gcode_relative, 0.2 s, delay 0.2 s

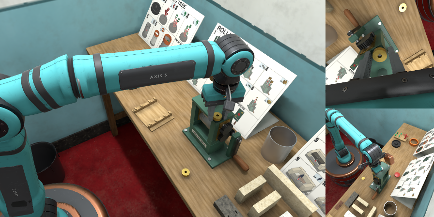R 678 -270 221, 0 0 -100, -87 49 0, 35. Camera 226 -553 800, 43 53 -73, 77 -64 0

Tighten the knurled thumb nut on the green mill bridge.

G91 G1 X0.2 Y0.5 Z0.0 A-0.1 B-0.1 C23.6 S34.9
